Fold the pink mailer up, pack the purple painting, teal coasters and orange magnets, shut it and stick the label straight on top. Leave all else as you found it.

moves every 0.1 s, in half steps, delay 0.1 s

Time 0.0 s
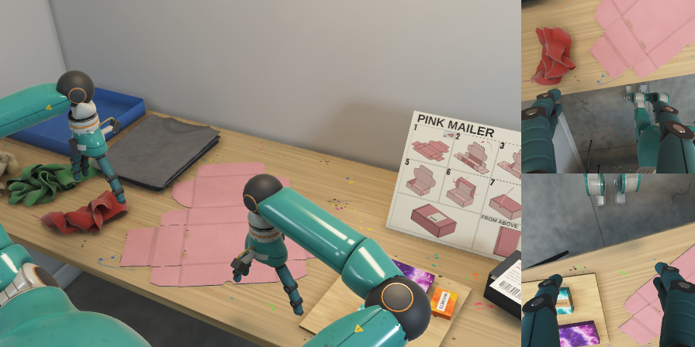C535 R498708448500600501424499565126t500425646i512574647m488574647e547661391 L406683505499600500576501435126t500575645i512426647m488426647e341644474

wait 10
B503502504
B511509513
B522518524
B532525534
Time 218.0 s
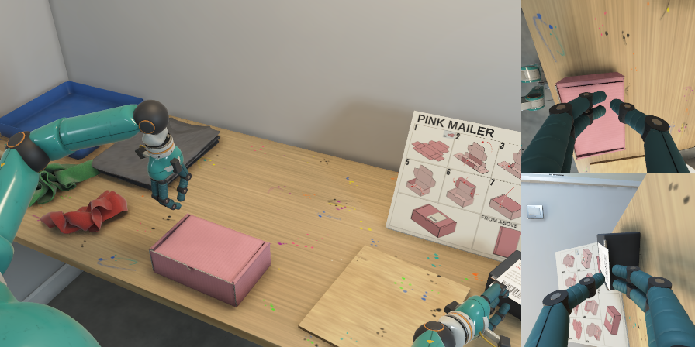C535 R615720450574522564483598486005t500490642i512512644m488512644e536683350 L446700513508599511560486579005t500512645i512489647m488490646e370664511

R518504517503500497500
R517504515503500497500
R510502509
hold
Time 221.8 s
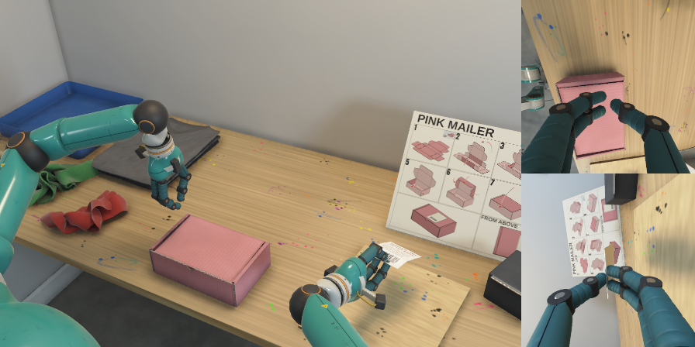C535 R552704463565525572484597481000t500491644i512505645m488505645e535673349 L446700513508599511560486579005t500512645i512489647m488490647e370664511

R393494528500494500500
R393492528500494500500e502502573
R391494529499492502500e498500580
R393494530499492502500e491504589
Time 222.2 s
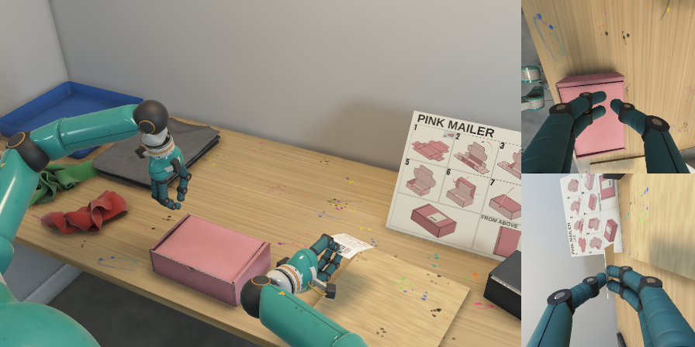C535 R529702469561525575484597480000t500491644i512505645m488505645e536675362 L446700513508599511560486579005t500512645i512489647m488490646e370664511

R393494530499494502500e487506596
R393494530498494501500e479504602
R395492530498494499500e471506604
R391494529500492500500e460502605
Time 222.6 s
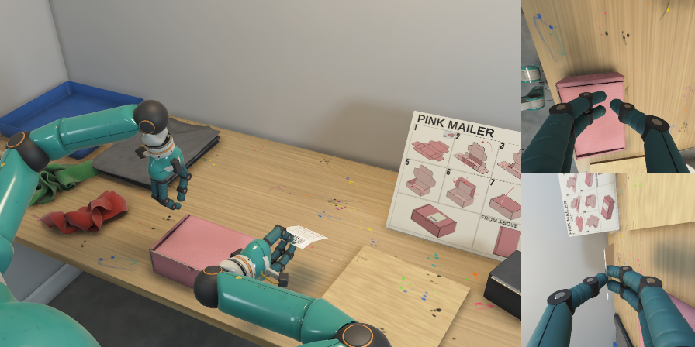C535 R502701476556526578485596478000t500491644i512505645m488505645e531676388 L446701513508599511560486579005t500512645i512489647m488490647e370664511

R391492529499492502500
R393494530499494502500
R393494530499494502500
R395494528500492500500
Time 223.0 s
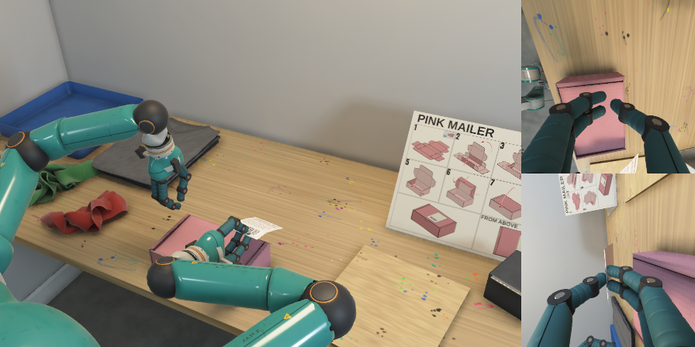C535 R478699483552527581485596477000t500491644i512505645m488505645e519676410 L446700513508599511560486579005t500512645i512489647m488490646e370664511

R402498526500492500500
R413504523500494500500
R442522516
R467534508502498501500
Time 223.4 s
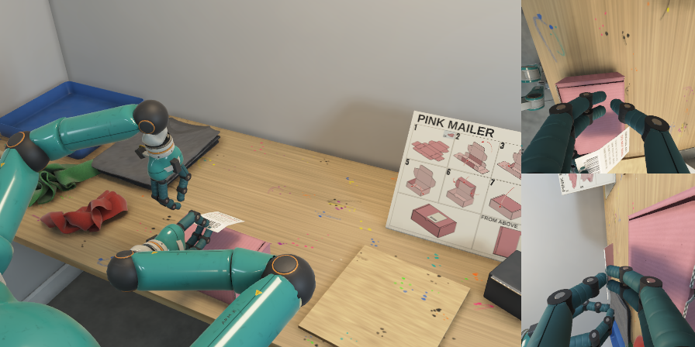C535 R461700487549527583487596477000t500491644i512505645m488505645e508677422 L446700513508599511560486579005t500512645i512489647m488490646e370664511

R489526503
hold
hold
hold
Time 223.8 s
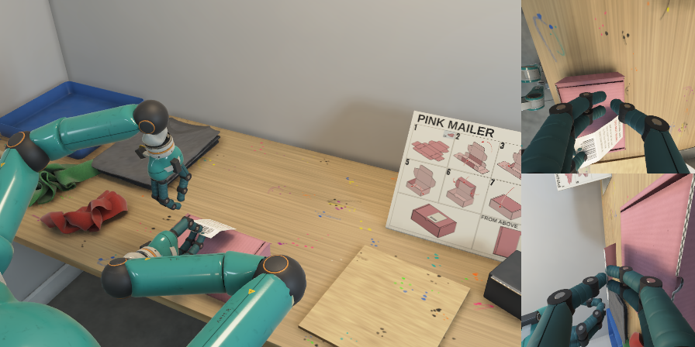C535 R459704488548526583487597478000t500491644i512505645m488505645e504680425 L446700513508599511560486579005t500512645i512489647m488490646e370664511

R500510500 L538514487500494500500
R500520500 L577530475500488500500
R502522499 L595538469500486500500
R501518498 L588536471500486500500
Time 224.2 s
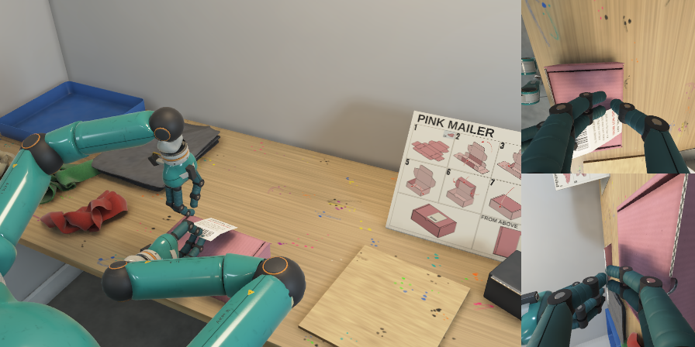C535 R459707488548526583487596477000t500491644i512505645m488505645e504682425 L459706509507599512554486583005t500512645i512489647m488490647e383666509

R498514499 L564532477500490500500
R498510499 L543532484501494498500
L522532493
R500502500 L507530498
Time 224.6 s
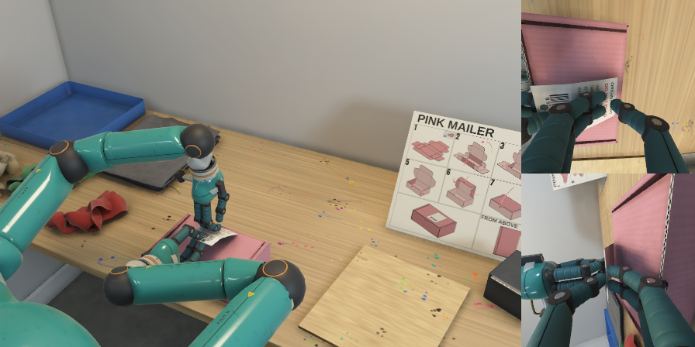C535 R459710487548526584487596477000t500491644i512505645m488505645e504684426 L469712506507599512550486586005t500512645i512489647m488490647e392668507

L500526500500500500500e495508503
L498520499e498500501
R501498502 L500514500e498502501
R501498502501500498500 L500512500
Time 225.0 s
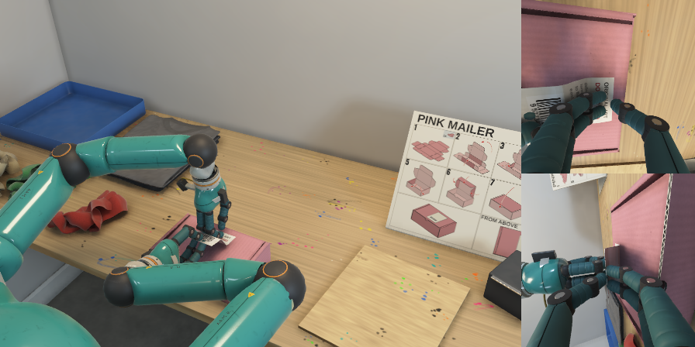C535 R459710487548526584487596477000t500491644i512505645m488505645e504684426 L469717505507599512550486586005t500512645i512489646m488490646e392670507

R501500502 L500514500
R501500502 L500516500
R501498502
L501514502m500498502
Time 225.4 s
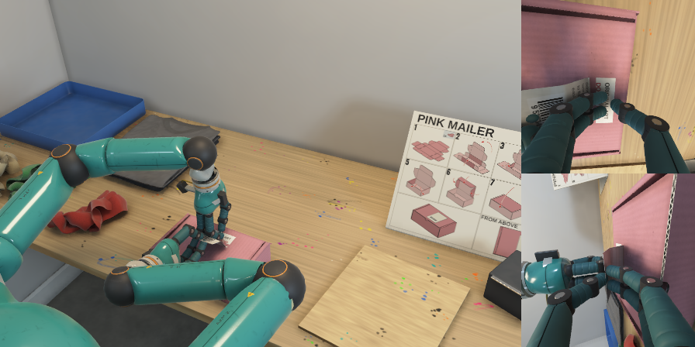C535 R459710488548526584487597477000t500491644i512505645m488505645e504684426 L469718505507599512550486586003t500512645i512491645m488491645e392671508

Li500497502m500497502
hold
Rt500501501i500501500m500501500 Lm500496502
Rm500501500 L501516502i500496503
Rt500499500 L501518502m500495503
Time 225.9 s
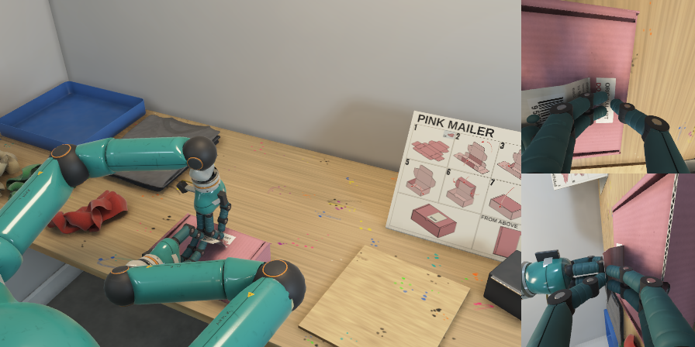C535 R459710488548526584487597477000t500491644i512505645m488506645e504684426 L469718505507599512550486586003t500512645i512491645m488491645e392671508

Rt500498499i500502500m500501500 L501520502i500495503
R501498502t500496499i500503500m500502500 Lm500494503
R501496502t500496500i500504500m500503500 Li500494503
Rt500498500m500503500 Li500493504m500493504
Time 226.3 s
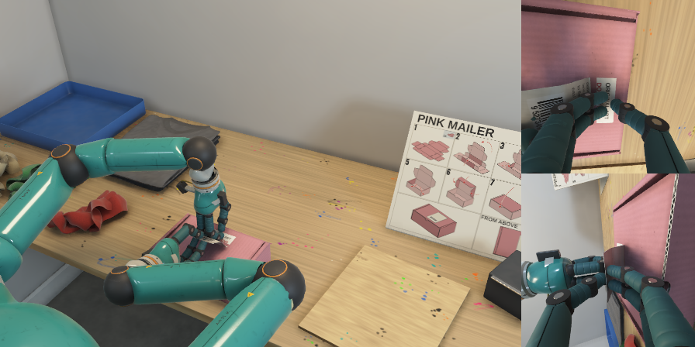C535 R459709488549526584487597478001t500489644i512507645m488508646e504683426 L469718505507599512550486586003t500512645i512492645m488492645e392671508

R499498498t500501500i500503500 Lm500492504
R496498493t500501500m500502500 Li500492504
R494498490i500502500 Li500491504m500491504
R494496490m500499499
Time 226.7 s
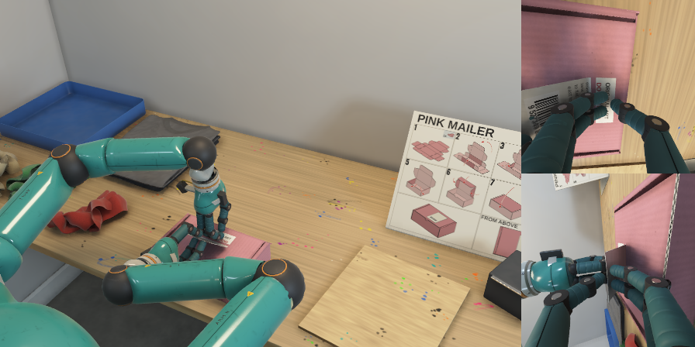C535 R458708487549526584487597478007t500488644i512511646m488512646e504683426 L469718505508599512550486586003t500512645i512492646m488492646e392671508

R494496490i500499499e493490504 Li500491504m500491504
R495496488i500497499m500496498e495486503 Li500490504m500490504
R493496488m500495498e493480504
R492494490i500495498m500494498e493470504 Li500490504m500490504
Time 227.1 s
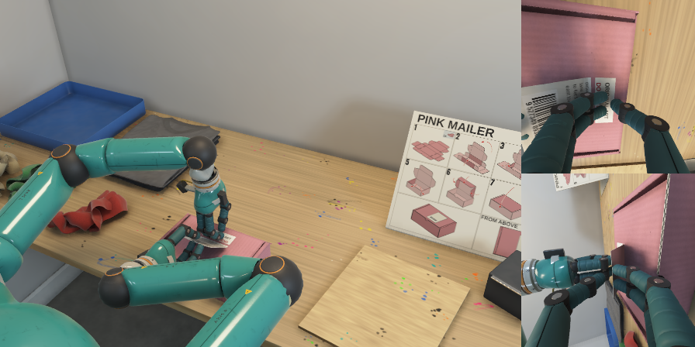C535 R457708485549526584487597477010t500488644i512514647m488515647e503682426 L469717505508599512550486586004t500512645i512491646m488491646e392671508

R492496490i500494498m500493497e491468504
R494494490i500493497m500492496e493472502 Li500490504m500490503
R492496490m500492496e491476504
R492496490i500493497m500492497e491476504
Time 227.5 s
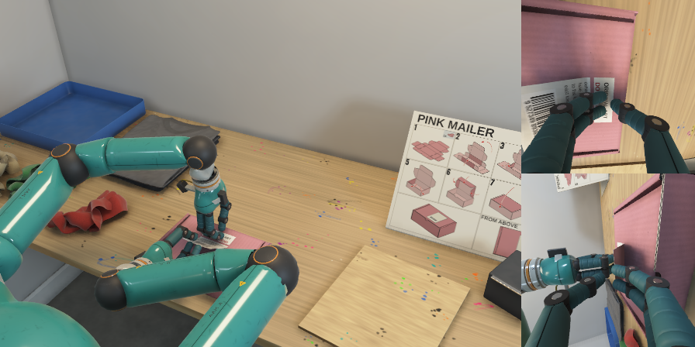C535 R456707483549526583488597478008t500487644i512513647m488513646e501676427 L469717505508599512550486586005t500512645i512490646m488490646e392671508

Ri500493497m500494498e493478502 Lm500490504
R501500498t500498501i500503501m500504502 Lm500490504
Rt500497501i500507502m500508503 Li500489505m500489504
hold
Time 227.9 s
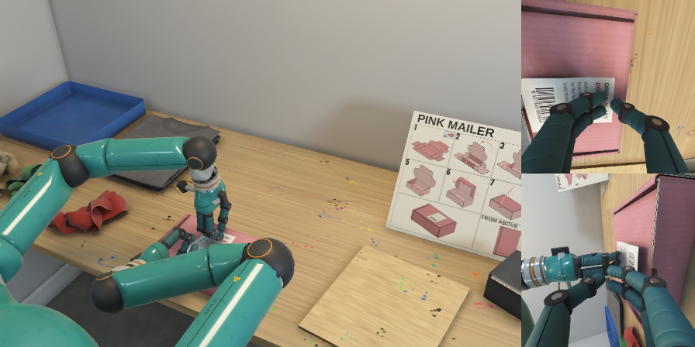C535 R455707481549526584487597478003t500487644i512507644m488507644e500672427 L469717505508599513549485586005t500512645i512490646m488490646e392671508

Ri500505501
hold
R501502502t500499501
Rt500499500m500501500 Lm500489504
R501502502t500499500 Li500489504
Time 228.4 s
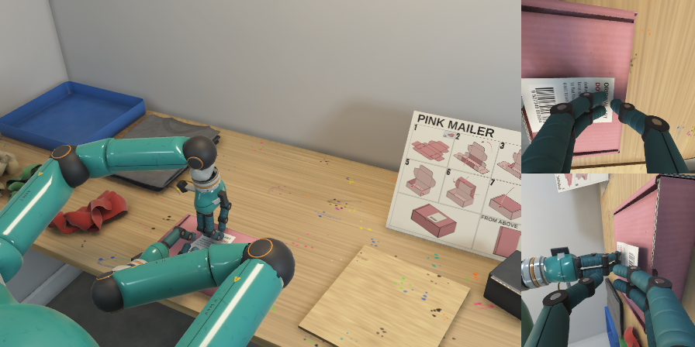C535 R455707482549526583487597478014t500484645i512515646m488515646e500672427 L469717505508599513549485586005t500512645i512490646m488490646e392671508

Ri500500501 Li500488504
R501502502
hold
R512502493493496504500e515484483
R531502477483492510500e547456456 Lm500489504
R546502467474492514500e562448436
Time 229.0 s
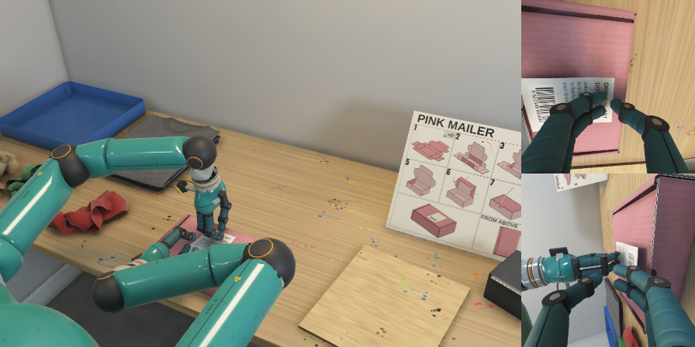C535 R456707481548528583487596476014t500484645i512515647m488515646e501671426 L469717505508599512550485586005t500512645i512490646m488490647e392671508

R550504468471492515500e569466425 Lm500489504
R551506480469494517500e568482423
R553508493467496516500e557486426
R550510505469498515500
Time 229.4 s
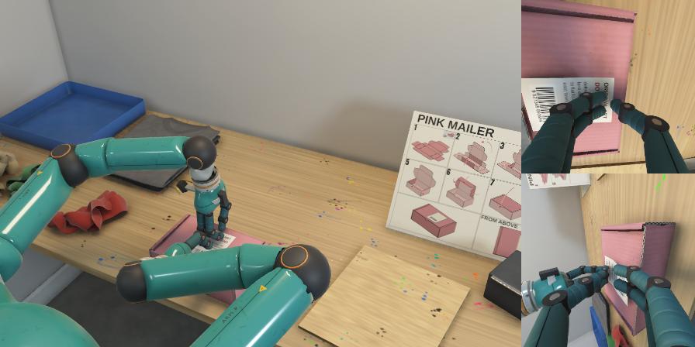C535 R466708474539549578478587456014t500484645i512515647m488515646e515663411 L469717505508599512550485586005t500512645i512490646m488489647e392671508

R546510512474500514500
R537512516478500513500 Li500488505
R526514517483500510500
R516516517486500507500 Lm500488504
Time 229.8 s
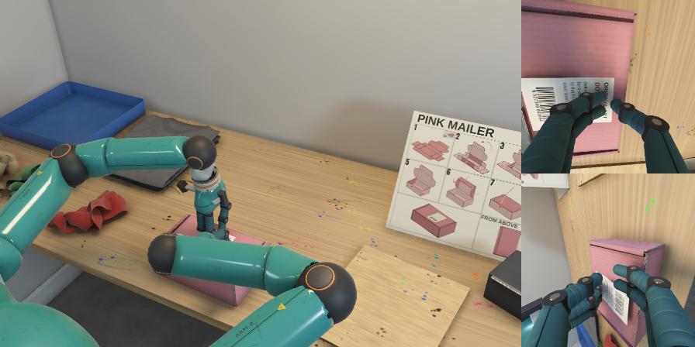C535 R475710476532568566470574439014t500484645i512515647m488515646e522663401 L469717505508599512550485586005t500512645i512490646m488489647e392671508

R512518516491500504500
R507518512493500502500
R506518510496500501500 Li500487504
R502516507498500501500
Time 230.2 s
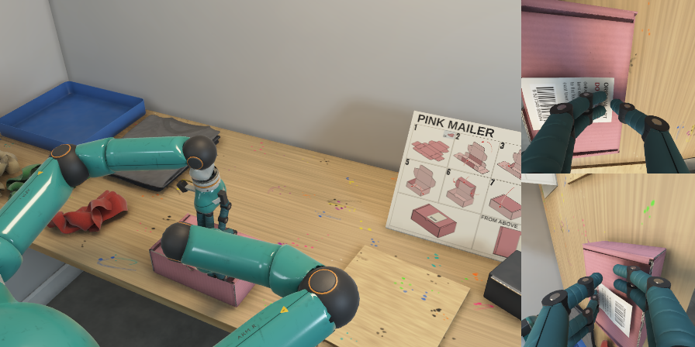C535 R478714479530574561468568434014t500484645i512515647m488515646e523664401 L469717505508599513549485586005t500512645i512490647m488489647e392671508

R501516502
R502512501
R502510501i500501500
Ri500502500m500502501
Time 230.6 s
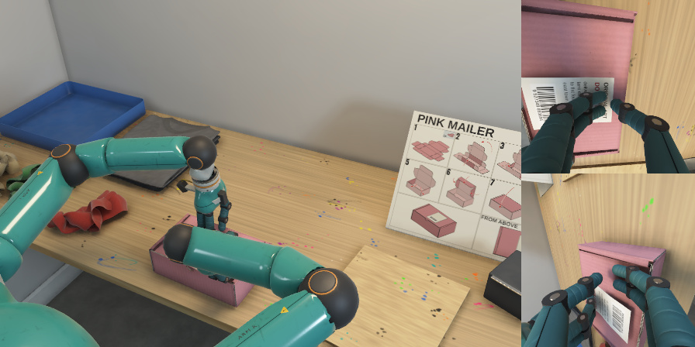C535 R478716479529574560467567433013t500484645i512514647m488514646e523665401 L469717505508599513549485586005t500512645i512489647m488489647e392671508

Ri500503500
hold
Ri500504501m500504501 L500520500
Ri500505501 L500516500
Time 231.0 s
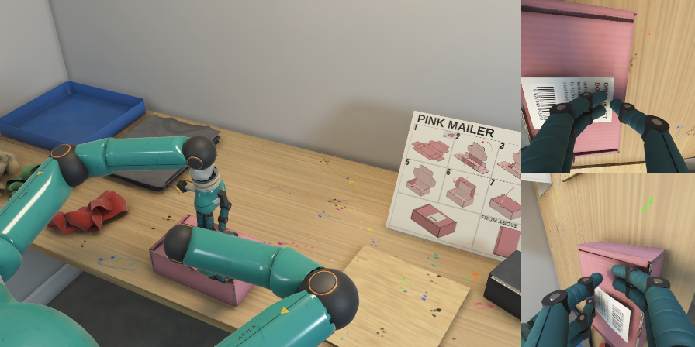C535 R478716479529574560467567433012t500484645i512513646m488513646e523666401 L469717505508599513549485586005t500512645i512489647m488489647e392671508

L501512498
Ri500506501m500504501 L503510495m500489503
Ri500506502m500505502 L511508490
L518510488
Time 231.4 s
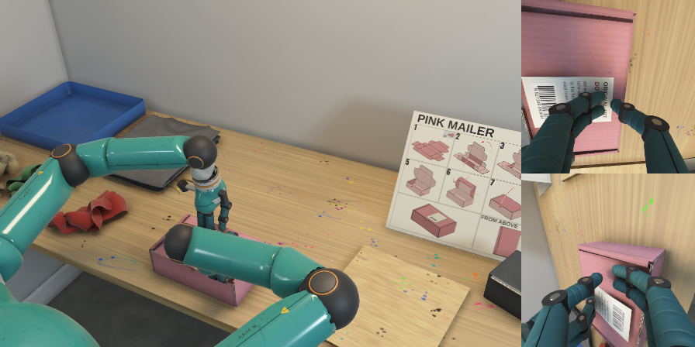C535 R478716479529575560467567433013t500484645i512514646m488514646e523665401 L470717505507599512550486586008t500512645i512487648m488486648e393671507

Ri500506502 L519510484i500492503m500494502
L513512481
L505512474i500495502m500498501
Ri500506502m500505502 L494512469i500496502m500499501
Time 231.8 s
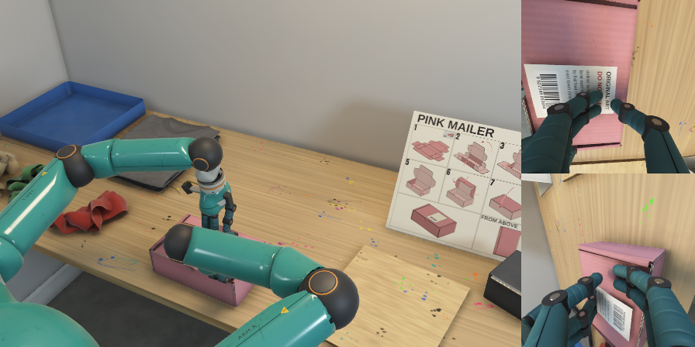C535 R478716479529574560467567433014t500484645i512514646m488514646e523665401 L473717502507599512550486586011t500512645i512485648m488484648e396671506

L484510465m500499501
L478510465i500496502m500499501
L478510465i500495502m500499501
L478508465
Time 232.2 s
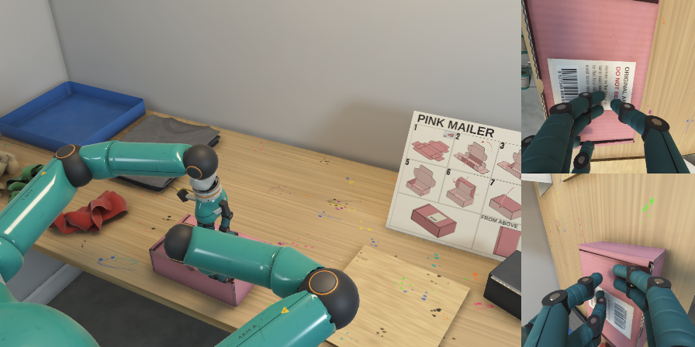C535 R478716479529574560467567433014t500484645i512515647m488515647e523665401 L470717495508599513550485586007t500512645i512488648m488487648e395671507

Ri500506502 L478508465i500495501m500499500
Rm500505501 L480506468m500499500e491492502
L478506474m500499500
L477504486i500495501m500499500
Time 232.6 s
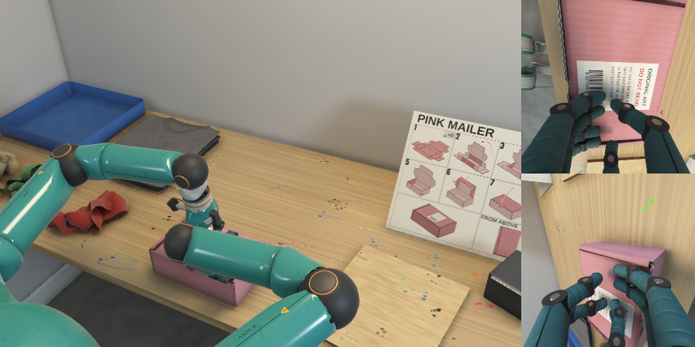C535 R478716479529574560467567433014t500484645i512515647m488515647e523665401 L465718487507599512550485586007t500512645i512488647m488487647e392669507

Ri500507501m500505501 L476504498i500496501m500502499
L473504509i500497501
L475504516
Ri500507502m500506502 L480504522i500498501
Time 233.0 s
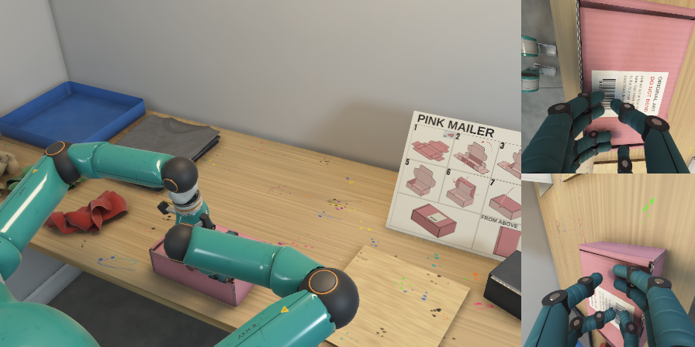C535 R478716479529574560467567433014t500484645i512515646m488515646e523665401 L460718487507599512550486586007t500512645i512487647m488489647e387670509

L490504524
L501504529i500499501
L511504536
L517504538i500501500
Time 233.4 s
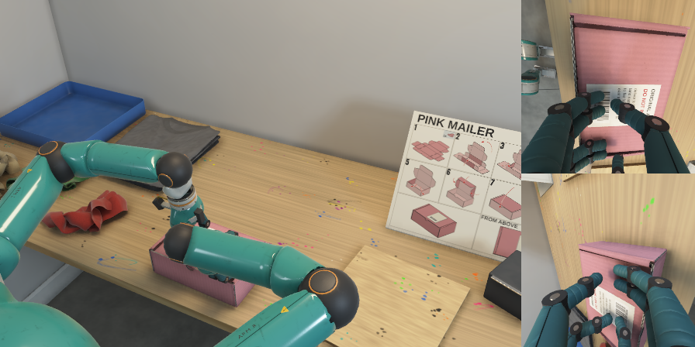C535 R478716479529574560467567433015t500484645i512515646m488515647e523665401 L459718492507599512550486586007t500512645i512487647m488489647e385670510

L521506537
L521506537
L521506539i500501500
L521506539i500501500
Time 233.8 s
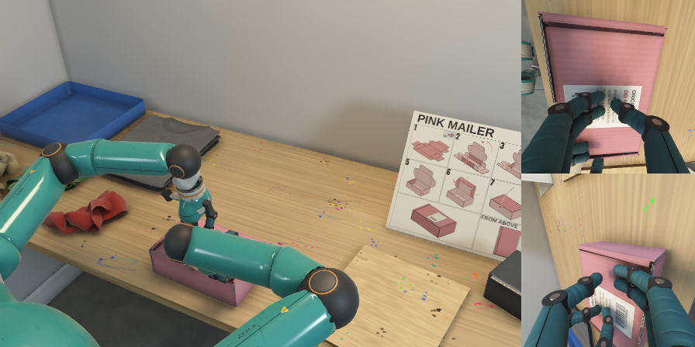C535 R478716479529574560467567433015t500484645i512515646m488515647e523665401 L463717499507599512550486586006t500512645i512488647m488489647e387671509

L521506539i500502500
L521506539
L517506531
L510506517i500500501
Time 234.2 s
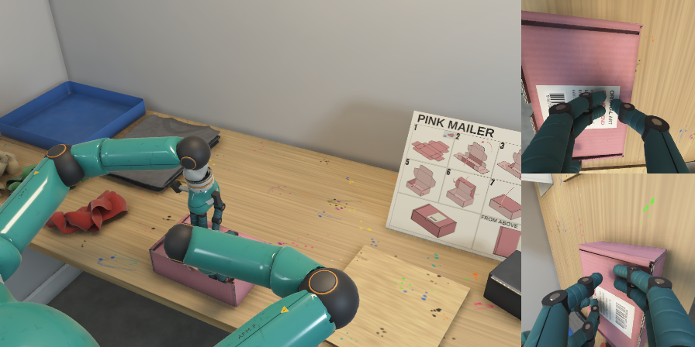C535 R478716479529574560467567433014t500484645i512515646m488515647e523665401 L466717506507599512550486586005t500512645i512490646m488489646e390672509

hold
Lm500500501
hold
R502510501t500491500i500516502m500515501 L501502504t500509500i500489501m500490501
R503508503t500483500i500527501m500526500 L501494504t500517500i500478500m500479500
